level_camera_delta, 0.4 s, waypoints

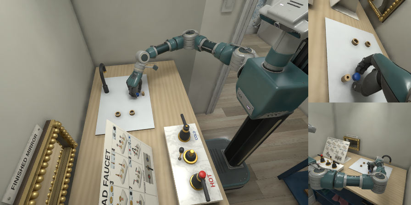R -121 690 714, 0 100 -1, -53 -1 -85, 29, tips 15 25 124, 24 69 125, 6 69 125, -10 40 66, -21 39 60. Base. Camera 717, -2 74 68, 100 2 0

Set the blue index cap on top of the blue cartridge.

R499503500500500502495t500505500i500496500m500496500r500500500l501501500 B500500500
